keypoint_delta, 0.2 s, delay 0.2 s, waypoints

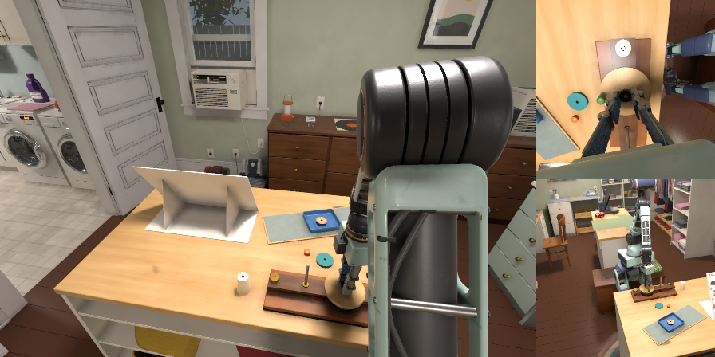R 212 594 430, -1 100 0, 4 0 -100, 23. Base. Camera 685, 0 52 85, 100 0 0

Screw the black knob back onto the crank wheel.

R500500500499500511500500489 B500500500
